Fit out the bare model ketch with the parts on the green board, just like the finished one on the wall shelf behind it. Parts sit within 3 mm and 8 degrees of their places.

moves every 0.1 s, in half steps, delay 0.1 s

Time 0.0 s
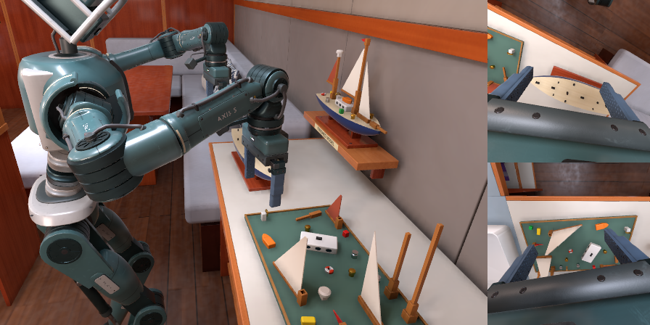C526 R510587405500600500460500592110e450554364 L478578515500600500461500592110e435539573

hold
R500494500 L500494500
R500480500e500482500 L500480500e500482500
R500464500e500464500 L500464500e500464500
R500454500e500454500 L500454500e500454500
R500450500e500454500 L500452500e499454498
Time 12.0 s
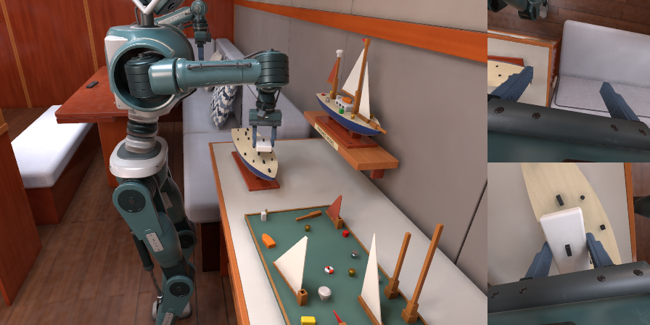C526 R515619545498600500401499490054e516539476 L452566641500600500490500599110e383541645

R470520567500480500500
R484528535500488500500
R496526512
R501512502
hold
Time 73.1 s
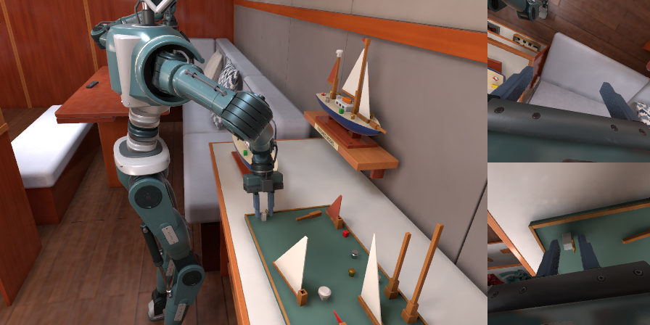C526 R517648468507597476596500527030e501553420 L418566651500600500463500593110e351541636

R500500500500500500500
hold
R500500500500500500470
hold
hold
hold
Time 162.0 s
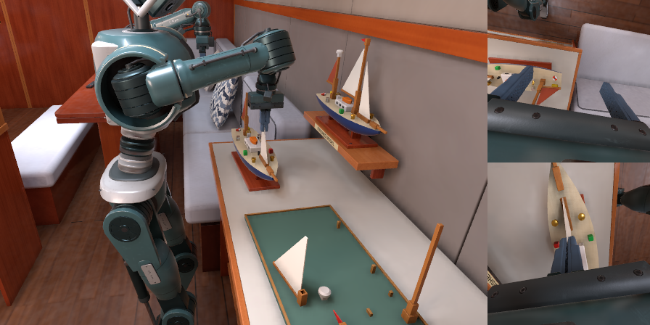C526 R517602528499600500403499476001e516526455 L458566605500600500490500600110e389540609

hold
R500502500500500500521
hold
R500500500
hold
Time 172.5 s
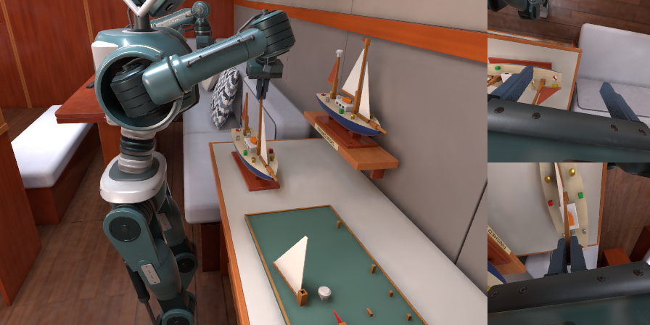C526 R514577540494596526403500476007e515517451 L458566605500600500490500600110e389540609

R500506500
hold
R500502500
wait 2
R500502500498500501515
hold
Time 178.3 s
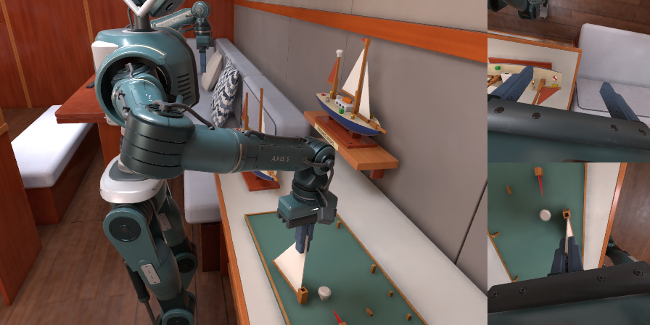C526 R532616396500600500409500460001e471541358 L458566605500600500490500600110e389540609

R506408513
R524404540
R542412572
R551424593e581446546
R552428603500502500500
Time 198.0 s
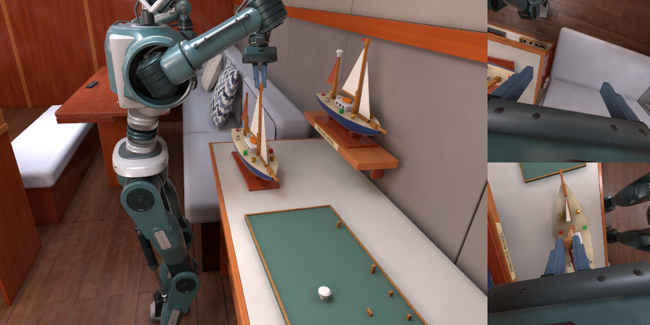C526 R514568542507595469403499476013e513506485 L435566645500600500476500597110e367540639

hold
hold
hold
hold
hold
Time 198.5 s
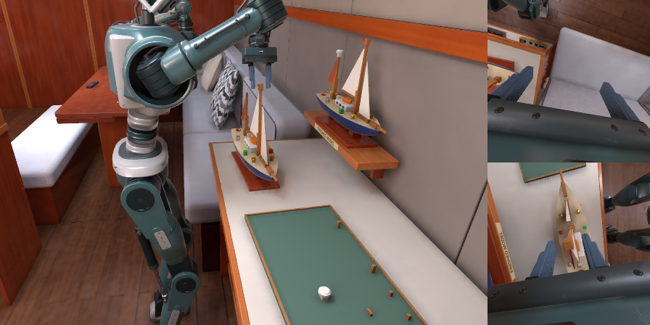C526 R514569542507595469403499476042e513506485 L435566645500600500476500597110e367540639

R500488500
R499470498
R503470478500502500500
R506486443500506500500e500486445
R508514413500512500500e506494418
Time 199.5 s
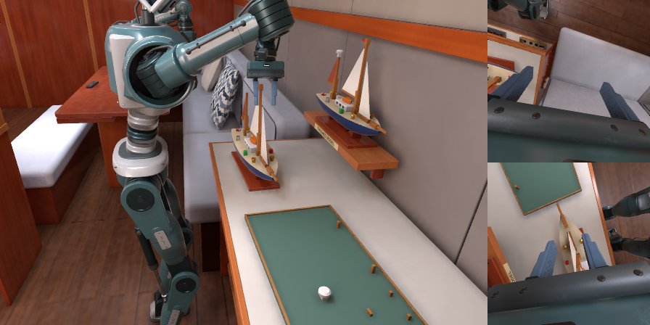C526 R517578508501595469400500496042e514510452 L435566645500600500476500597110e367540639

R517562395503526501500e482540403
R521562396500526500500
R524560397500528500500
R525558399500528500500
R526558396499528498500
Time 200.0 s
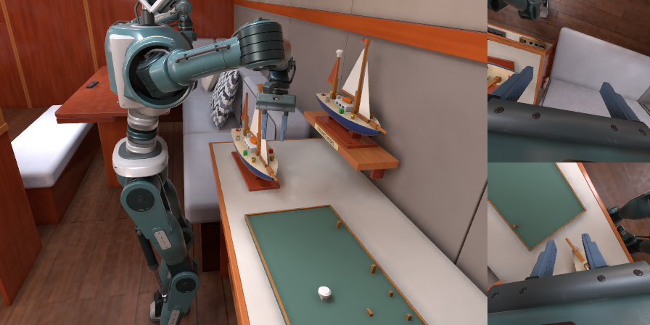C526 R522594482493596472402499519042e508519430 L435566645500600500476500597110e367540639

R530558395501530497500
R531556399502530499500
R533556398500528500500e454558446
R532556396499528498500
R533556394499528498500
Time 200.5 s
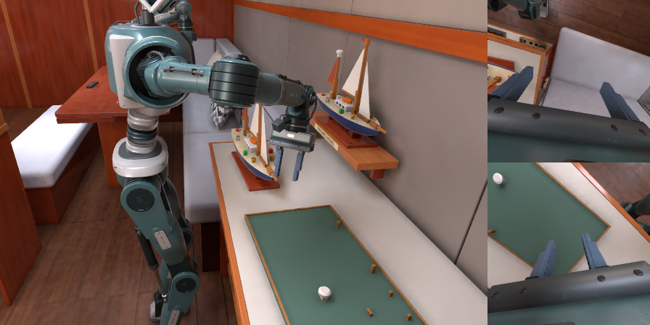C526 R530610454486596476411499546042e495534411 L435566645500600500476500597110e367540639

R534552395501524497500
R533552398501522497500
R532552396500522500500
R533550394500520500500
R533550394501518497500
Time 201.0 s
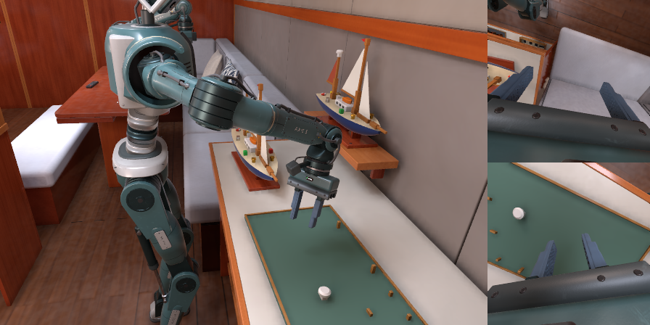C526 R539624425482596480424499565042e487542405 L435566645500600500476500597110e367540639

R534550395501516497500
R532548402499510498500
R529544416499504498500
R523538437
R516532461499500498500
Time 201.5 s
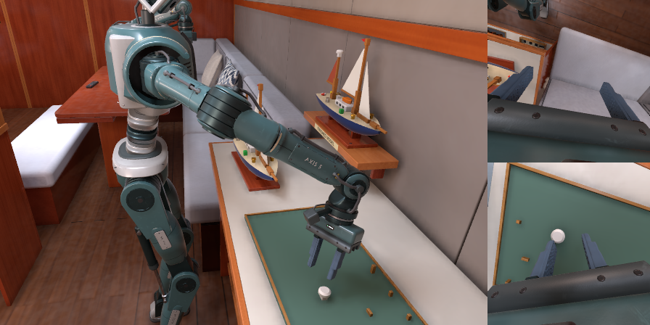C526 R546638398480597483431499573042e491547407 L436566645500600500476500597110e367540639

R509520482
R504508494
hold
hold
R501518502
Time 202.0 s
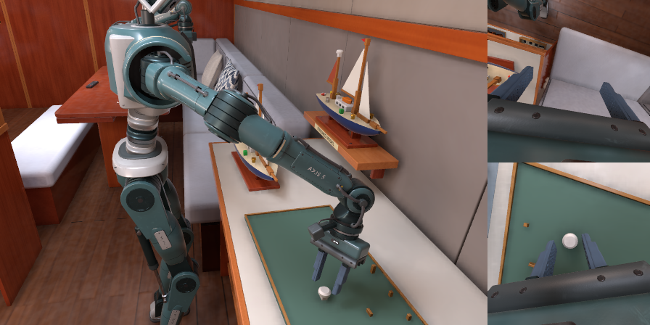C526 R548641394481597482431500572042e494549410 L435566645500600500476500597110e367540639

R501534502
R501534502
R501524502
R500512500
hold
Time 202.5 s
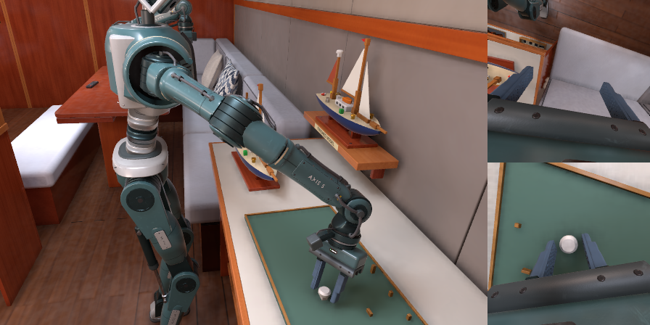C526 R548648395481597482431500572042e496553412 L435566645500600500476500597110e367540639

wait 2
R500500500
R500500500500500500460
R500500500500500500460
R500500500500500500462
hold
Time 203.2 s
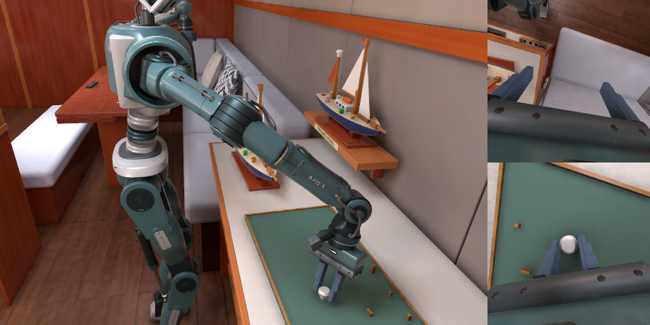C526 R548648395481597482431500572027e496553412 L435566645500600500476500597110e367540639

R500498500
R500480500
R500458500
R499430504
R496410514e469460472
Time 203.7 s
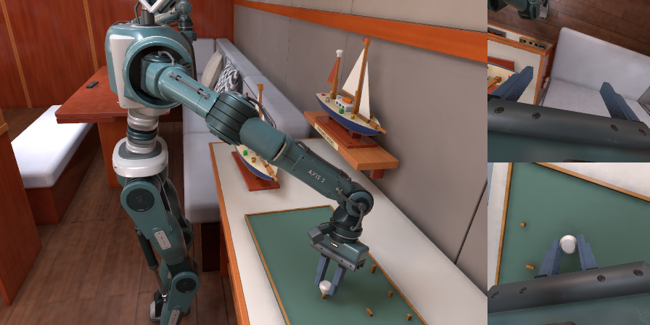C526 R548642395481597482431500572026e494551410 L435566645500600500476500597110e367540639

R493398534e463460472
R487394555e462468475
R484402577501494502500
R481418593501486502500
R480430604501474502500
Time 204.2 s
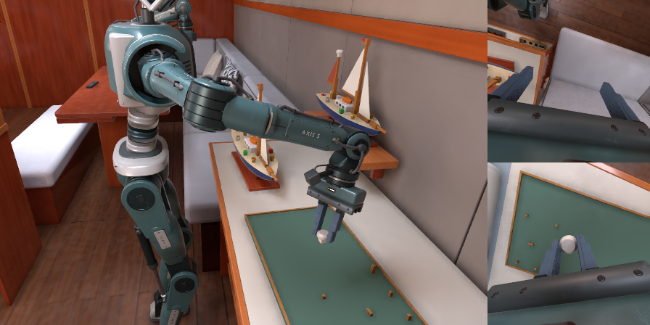C526 R544613412483597481427500569026e483541403 L435566645500600500476500597110e367539639

R479440611501462502500
R480450615501452502500
R481456618501446502500e525478517
R484460620501440502500e536470526
R486460621501436502500
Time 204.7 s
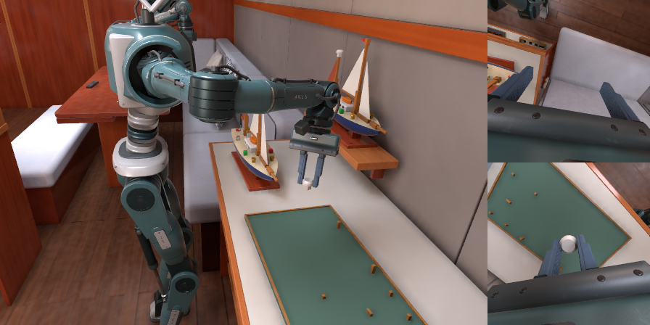C526 R540600439491597475406500535026e486538404 L435566645500600500476500597110e367540639

R489464622501432504500
R492466625503428503500
R495470622503430501500
R497470621501428502500e557466567
R498474619501428502500e552464571
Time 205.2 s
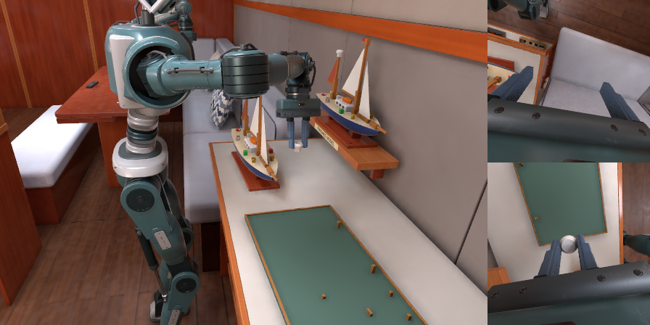C526 R537590473507597475405499470026e500530417 L435566645500600500476500597110e367540639

R500476618503426501500e546470573
R502476618503426501500e542480572
R502478618501428502500e539484578
R498480619500428500500e534484581
R493478621500428500500e528482581
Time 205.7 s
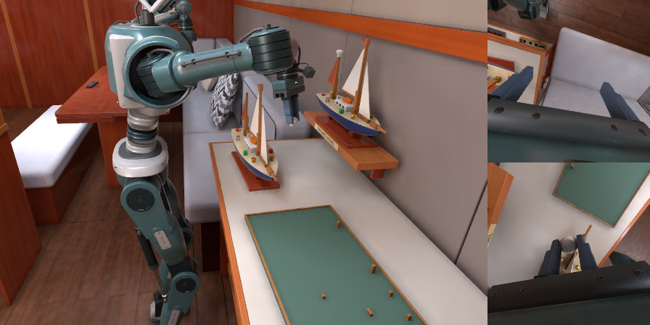C526 R538583505520597485446497416026e513523437 L435566645500600500476500597110e367540639

R483476624500426500500e522484583
R474476623501428502500e518488583
R463476622503430501500e512490585
R456476619502432499500e507492584
R447476617500434500500e502492588
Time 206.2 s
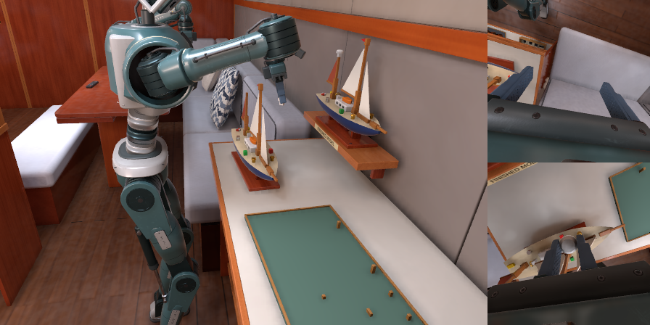C526 R530576542524597502518498402026e520518466 L436566645500600500476500597110e367540639

R437478614500440500500e497492590
R430480610500446500500e490496590
R426482605500450500500e484498590
R424490604500458500500e477498592
R425500602500468500500e471502594
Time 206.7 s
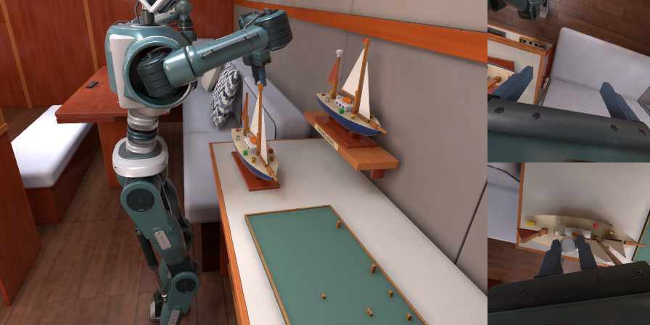C526 R513571569521597512561497421026e518517486 L435566645500600500476500597110e367540639

R437518587503482501500e471510584
R454538564503494501500
R474544534
R490538514
R499522503
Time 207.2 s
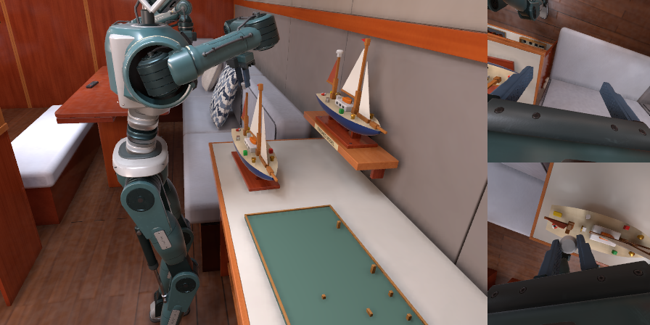C526 R500579587519597515569498428026e512520507 L435566646500600500476500597110e367540639

hold
hold
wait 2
R503500501
R506500504
R506500506
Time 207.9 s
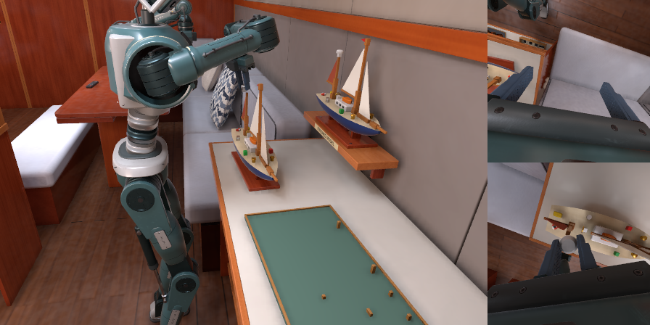C526 R500581587519597515569498428026e512522507 L435566645500600500476500597110e367540639

R507500508
R509500508
R509502508
R506504504
R503506501
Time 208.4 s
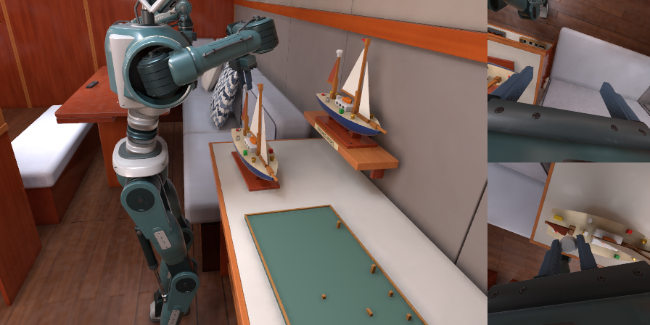C526 R502581589519597515569498428026e511523508 L435566645500600500476500597110e367540639

R500508500
R500510500
R500510500
R502510499
R501510497
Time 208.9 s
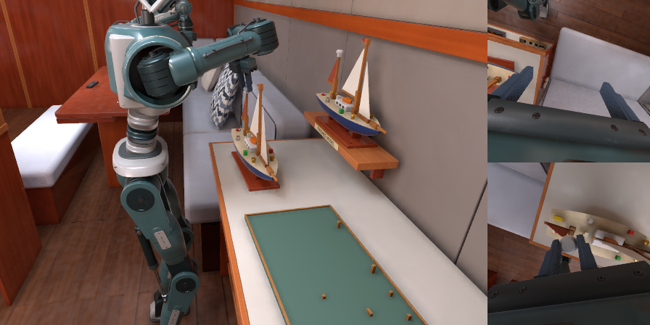C526 R503583589519597515569498428026e512524509 L435566645500600500476500597110e367540639

R501508496502500499500
R501504496504500499500
R502504493504500501500
hold
R501502497
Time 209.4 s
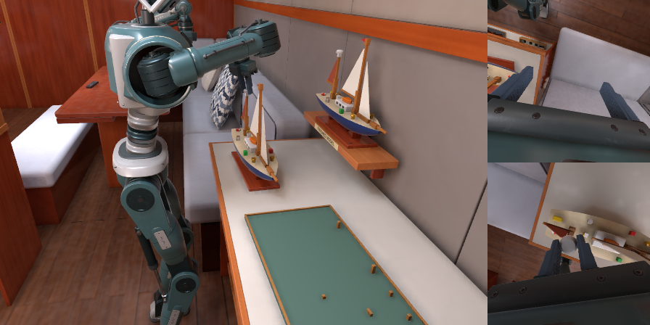C526 R503585588519597517569500428026e513525507 L435566645500600500476500597110e367540639

hold
hold
R500502500500500500516
hold
hold
hold
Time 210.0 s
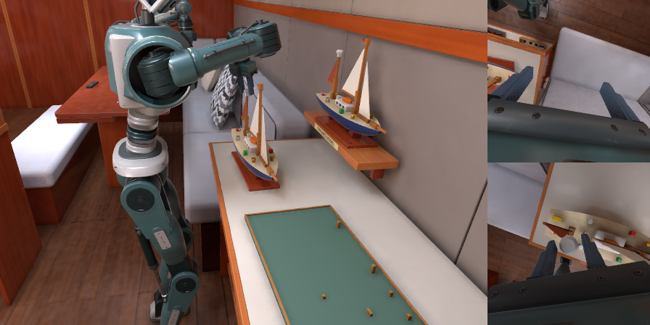C526 R503585588519597517569500428042e513525506 L435566645500600500476500597110e367540639

R500490500
R498472501
R493448498e490466497
R485426494
R477408495
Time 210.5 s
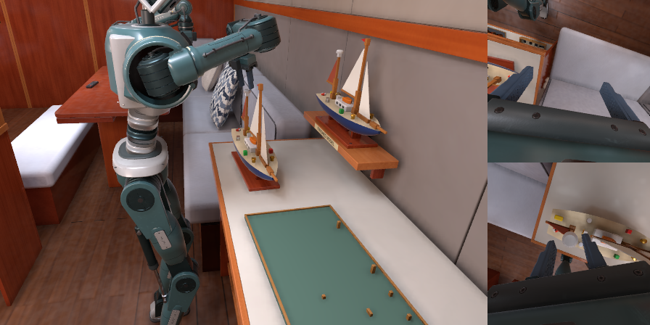C526 R501574587519597518569500428042e512519505 L435566645500600500476500597110e367540639

R472396497
R470396498
R472406497e473452501
R480426496
R486450496
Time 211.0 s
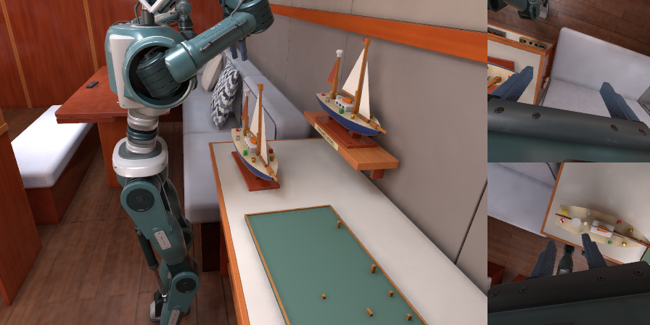C526 R495550587519597518569500428042e507509506 L435566645500600500476500597110e367540639

R493472498
hold
R500498500
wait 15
R500502500
hold
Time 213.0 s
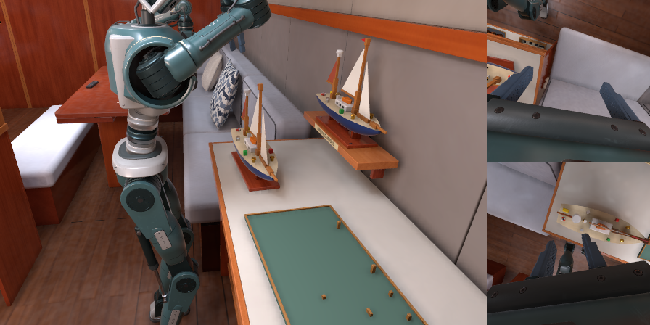C526 R493545586519597517569500428042e504505506 L435566645500600500476500597110e367540639

hold
hold
hold
hold
hold
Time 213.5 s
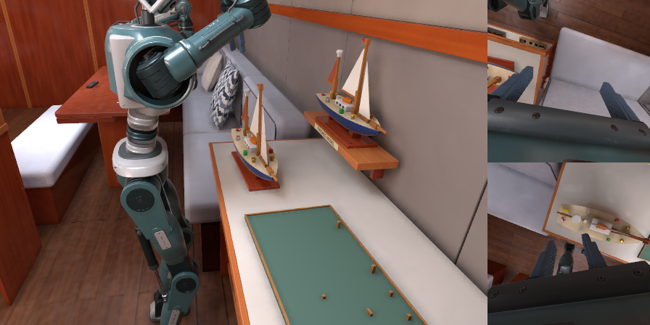C526 R493545586519597517569499428042e504505506 L435566645500600500476500597110e367540639

done
